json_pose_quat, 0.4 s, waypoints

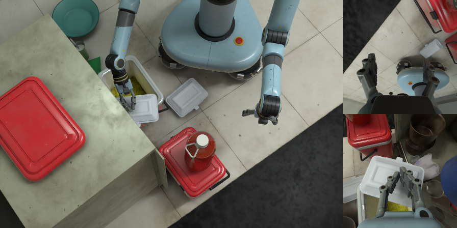R 509 -302 297, 59 35 -73, 55 -83 4, 1. L 499 241 441, -13 0 -99, 0 -100 0, 104. Camera 1057 -2 2059, -30 -6 -95, -18 98 -1
{"right": {"position": [0.509, -0.302, 0.297], "rotation": [0.085, -0.889, -0.275, -0.357], "gripper": 0.001}, "left": {"position": [0.499, 0.241, 0.441], "rotation": [0.002, -0.998, 0.000, 0.066], "gripper": 0.104}}

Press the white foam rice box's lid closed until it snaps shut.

{"right": {"position": [0.470, -0.303, 0.362], "rotation": [0.083, -0.889, -0.274, -0.357], "gripper": 0.066}, "left": {"rotation": [0.002, -0.998, 0.000, 0.065]}}
